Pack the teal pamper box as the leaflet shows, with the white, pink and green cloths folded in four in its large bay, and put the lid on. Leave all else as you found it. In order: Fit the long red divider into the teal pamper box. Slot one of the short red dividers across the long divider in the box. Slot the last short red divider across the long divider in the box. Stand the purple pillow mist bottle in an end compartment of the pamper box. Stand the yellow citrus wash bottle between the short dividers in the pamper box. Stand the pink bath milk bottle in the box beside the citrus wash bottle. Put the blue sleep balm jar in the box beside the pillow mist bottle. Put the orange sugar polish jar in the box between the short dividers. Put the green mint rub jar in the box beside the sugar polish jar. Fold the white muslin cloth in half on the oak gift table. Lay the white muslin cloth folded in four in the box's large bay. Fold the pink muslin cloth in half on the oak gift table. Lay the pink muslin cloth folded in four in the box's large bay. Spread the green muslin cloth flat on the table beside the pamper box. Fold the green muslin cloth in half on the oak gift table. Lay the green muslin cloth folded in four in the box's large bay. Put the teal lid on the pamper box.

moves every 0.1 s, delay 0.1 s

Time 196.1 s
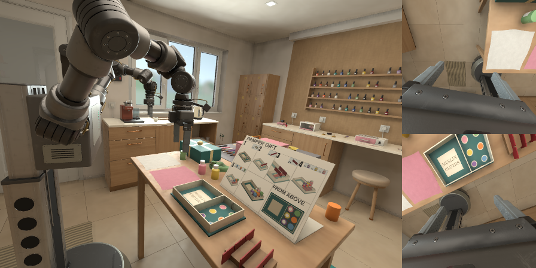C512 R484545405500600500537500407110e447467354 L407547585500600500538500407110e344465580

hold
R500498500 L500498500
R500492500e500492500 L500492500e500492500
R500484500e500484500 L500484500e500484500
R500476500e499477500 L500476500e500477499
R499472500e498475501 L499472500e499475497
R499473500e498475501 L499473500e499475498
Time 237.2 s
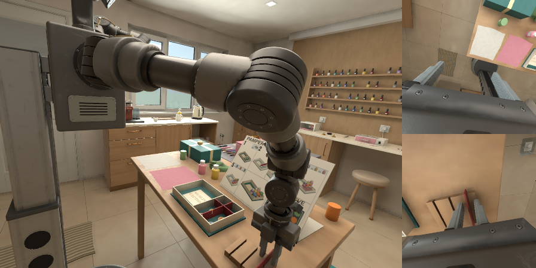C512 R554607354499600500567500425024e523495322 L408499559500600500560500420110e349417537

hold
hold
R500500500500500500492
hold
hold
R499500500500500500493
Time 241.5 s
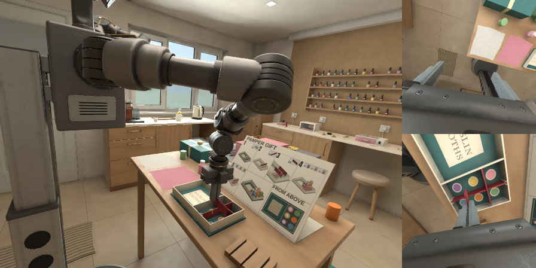C512 R517593402500600501587500550002e533491352 L407500559500600500560500420110e349417537

R492511510500492500500e501506519
R496514504500496500500
R499512501
hold
R500502500
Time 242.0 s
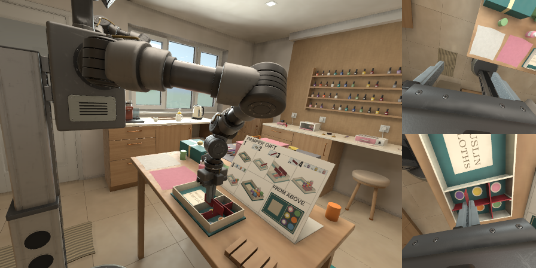C512 R515598404500600500582500557002e534494357 L408500559500600500560500420110e349417537

hold
hold
R500500500
hold
R500502499
R500504499
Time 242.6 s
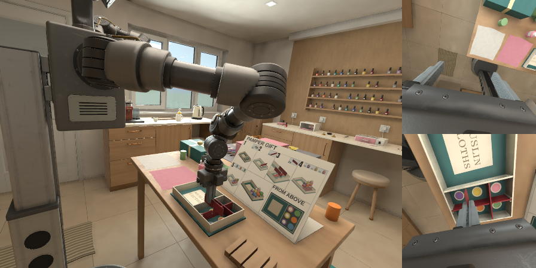C512 R515598404500600500582500557002e534494357 L407500559500600500560500420110e349417537

R500507499
R500509500
R500511500
R500511500
R500511500
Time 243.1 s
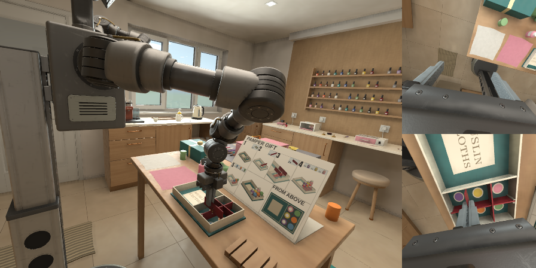C512 R515602404500600500582500557002e533497358 L407500559500600500560500420110e349417537

R500511500
R500511500
R500510500
R500508500
R500506500
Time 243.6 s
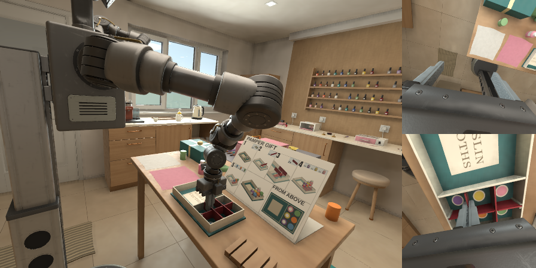C512 R515608404500600500582500557002e533501359 L407500559500600500560500420110e349417537

R499504499500500500500
hold
hold
R500502499499500501522
R500501499
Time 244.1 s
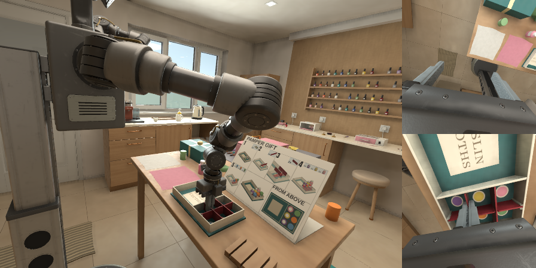C512 R515608404500600501582499557002e533501359 L407500559500600500560500420110e349417537

hold
hold
hold
R499499500
hold
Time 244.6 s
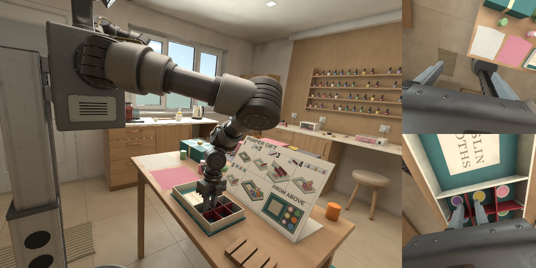C512 R515608404500600500582500557024e533501359 L407499559500600500560500420110e349417537

hold
hold
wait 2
R500495500
R500489500
R500480500
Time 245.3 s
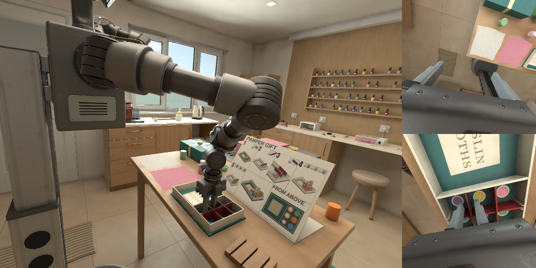C512 R515607404500600500582500557024e533500359 L407500559500600500560500420110e349417537

R500473500
R500466502500501500500e503475498
R501465506501503500503
R501471512501509500500
R502479517502515500504
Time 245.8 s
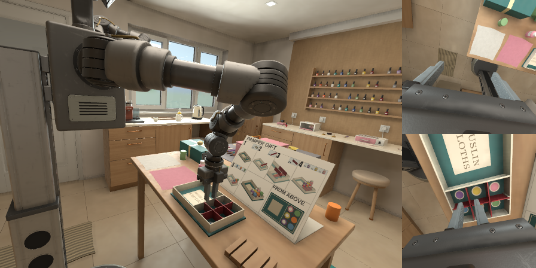C512 R515592406500600501584500554027e534490357 L407499559500600500560500420110e349417537

R502485521502518500500
R502488522503519500500
R502488523503519501500
R503488522503519501504
R503488523503519500500
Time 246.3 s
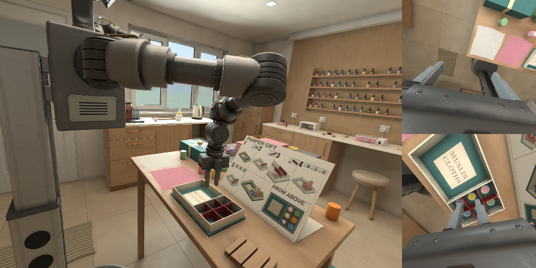C512 R516585416500600505597498526032e535487363 L407500559500600500560500420110e349417537

R502489522502519500500
R502489523503518500500e500493516
R503489523503518500505e500491516
R503489523503518500500
R503488523503519501500
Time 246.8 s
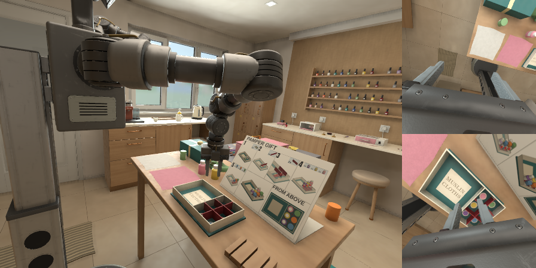C512 R518579427503600509600498494037e535484370 L407499559500600500560500420110e349417537

R503489523503519501500
R503489523503519500504
R503491524503518499500
R504491527503518499500
R505494531504518498500
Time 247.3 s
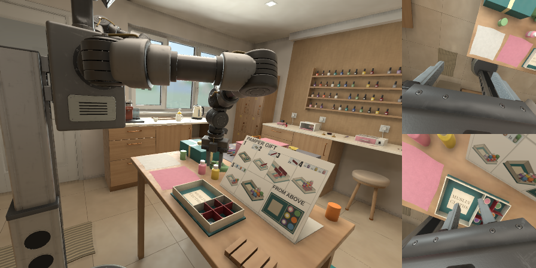C512 R519574439506599513593499462041e534482379 L407500559500600500560500420110e349417537

R507496533504518496505
R507497534504518496500
R507497535504518496500
R506497535504518496500e491500534
R506498535505518495504e489498534
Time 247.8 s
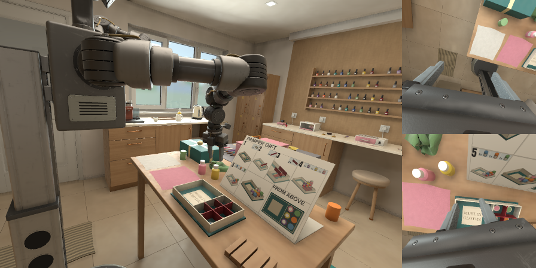C512 R523572456516597516576498435046e531483394 L407500559500600500560500420110e349417537

R507497535505518495500
R507498534504517495503
R507496535504518496500
R506497534504517496500e486519529
R506497530504515496500e487534522
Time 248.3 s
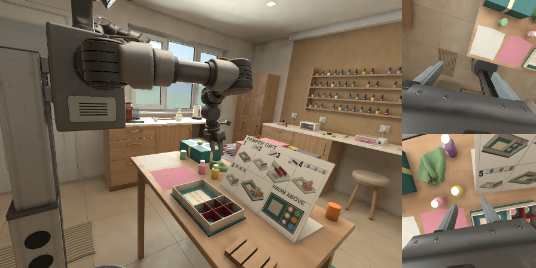C512 R526571473528595516553498415053e524485411 L407499559500600500560500420110e349417537

R505499523503513497500e487538518
R505500516502509498500e490527512
R504500510502505498503
R502499505
hold
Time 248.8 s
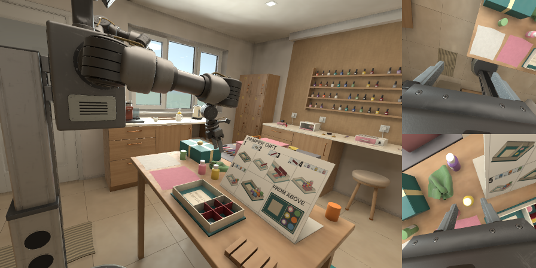C512 R529570483534593514538500407056e520496417 L408500559500600500560500420110e349417537

R500500500
hold
R501500500500501500500
R500500500
hold
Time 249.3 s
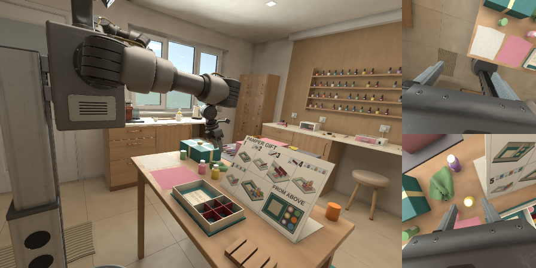C512 R529570483535593514537500407056e520496417 L407500559500600500560500420110e349417537

hold
hold
hold
R503499502500500499500
R507498505500502498497
R514497511501503495500e495493509
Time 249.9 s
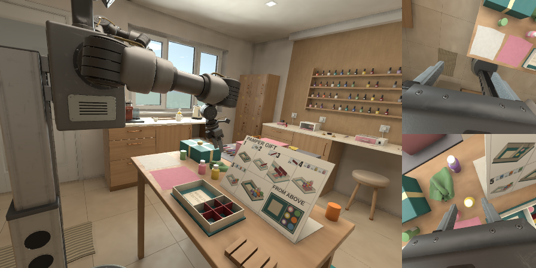C512 R530570484536592514536500407056e519495418 L407500559500600500560500420110e349417537

R520497518502505493500e492489514
R527496525503506491500e487490520
R533495530503507490500
R536495532503508488500
R536494531504508488497
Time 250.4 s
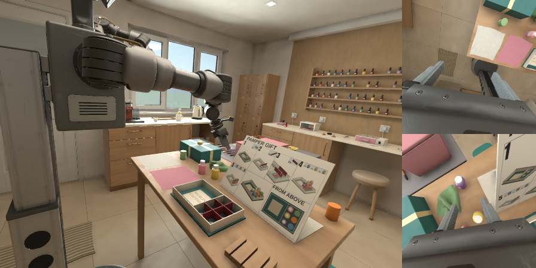C512 R544568495551585512526499403053e512492429 L407499559500600500560500420110e349417537

R532494527504506489500
R527495522503505491500
R518497516502504494500e477509519
R511498510501503496500e486510511
R506499504e495505504
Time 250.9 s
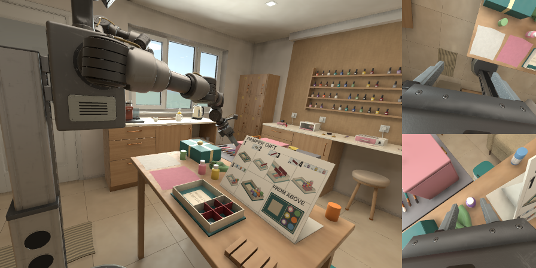C512 R555566505562578510517500401050e500496440 L407500559500600500560500420110e349417537

R503500501e499502501
hold
hold
hold
R500502500 L500502500
R500508500e500507500 L500508500e500510501
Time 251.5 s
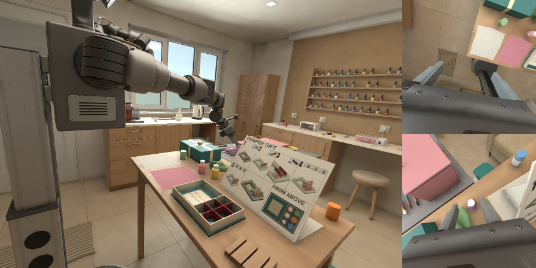C512 R556566506563577511517500401050e499496440 L407500559500600500560500420110e349417537

R500517500e500517500 L500517499e500519501
R500525500e500524500 L500525500e500525501
R500529500e499526500 L501528500e500525502
R500527500e499525500 L500527500e500525502
R500524500e500524500 L500524499e500524501
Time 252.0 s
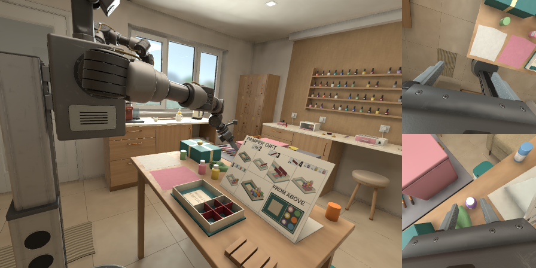C512 R556577506563577510517500401050e499507440 L408510559500600500560500420110e349428538

R500519500e501520499 L500520500e500522499
R500513500e502515499 L500513500e500517497
Re501507500
R500500500 L500500499
hold
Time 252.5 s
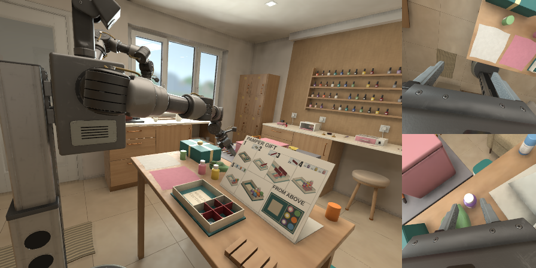C512 R556584506563577511517500401050e499513440 L408517559500600500560500420110e349435538

hold
hold
R502504500
R505508501500500499497
R509515502
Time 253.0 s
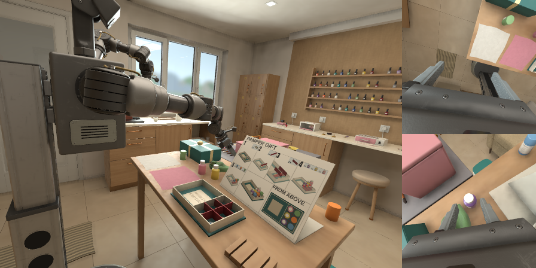C512 R557585506563577510517499401050e498515441 L407517559500600500560500420110e348435538

R513519504501500500500e483518509
R515522506501499500500e477521511
R515523504501499499500e482520507
R511520501e493516500
R508513499500501499500e504513494
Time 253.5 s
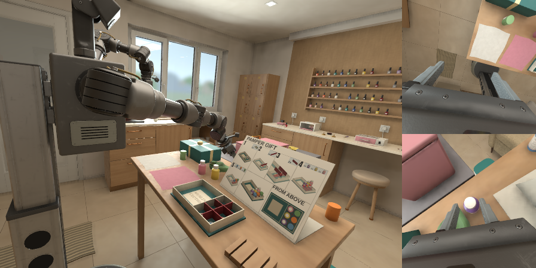C512 R563594507563576511518500402047e490523445 L407517559500600500560500420110e348435538

R505506499
R502502500
hold
hold
hold
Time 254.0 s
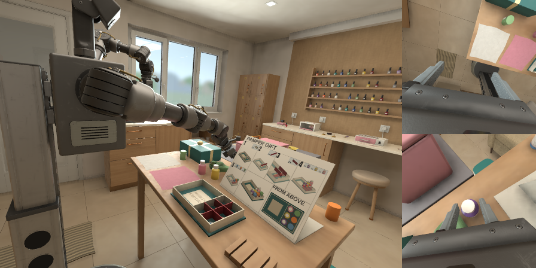C512 R564597507564576511517500401047e491525443 L407517559500600500560500420110e348435538

R501500500500500500494
hold
hold
hold
R500500500500500500494
